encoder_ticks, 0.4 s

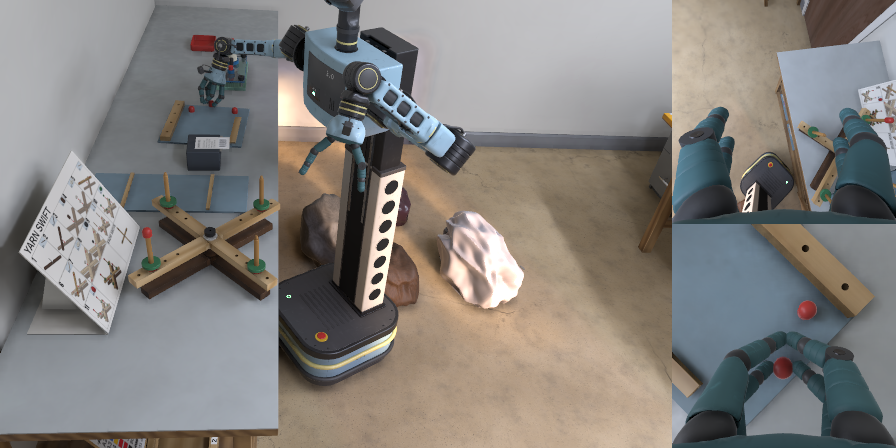R joints 127 136 -120 78 -92 71 -156, 202 -668 47, 41 9 -91, 20 -98 0, 0, tips 19 -3 131, 19 9 131, -19 16 131, -19 -19 131. L joints 136 90 -94 113 -97 110 -23, 401 469 436, 42 24 -88, 73 -67 16, 112, tips 19 66 131, 19 -66 131, -19 -66 131, -19 66 131. Torso joints 752. Base. Camera 1077 1394 1196, -47 -63 -61, -83 55 7
3495,3600,679,2939,1000,2858,269,0,19,-3,131,19,9,131,-19,16,131,-19,-19,131,3591,3076,974,3339,941,3297,1782,112,19,66,131,19,-66,131,-19,-66,131,-19,66,131,752,0,0,2048

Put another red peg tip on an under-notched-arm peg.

3386,3615,744,3154,1009,2859,437,0,19,0,129,19,4,129,-19,11,129,-19,-13,129,3591,3075,974,3338,942,3297,1782,112,19,66,131,19,-66,131,-19,-66,131,-19,66,131,751,0,0,2048
